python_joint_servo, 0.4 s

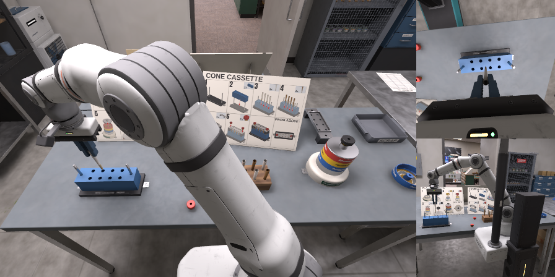R joints -54 32 83 0 66 56, 413 476 203, 0 -1 -100, 5 100 -1, 10. Torso joints 553. Base. Camera 3 145 684, 68 -4 -73, -6 -100 0
arm.servo_j([-0.934, 0.551, 1.445, -0.001, 1.154, 0.982])
arm.gripper.move(0.010)
torso.move(0.553)
base.move(0.000, 0.000, 0.000)

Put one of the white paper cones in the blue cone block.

arm.servo_j([-0.956, 0.686, 1.244, 0.001, 1.214, 1.003])
arm.gripper.move(0.009)
